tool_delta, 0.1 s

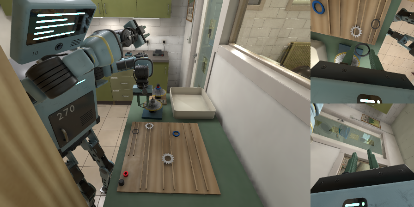R -51 108 843, 44 -2 90, -50 -84 22, 29. L -68 502 749, 0 100 0, -100 0 2, 42. Base. Camera 688, 1 55 83, 100 -1 0

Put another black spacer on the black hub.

R500498501500500500500 L441479498500499500492 B500500500
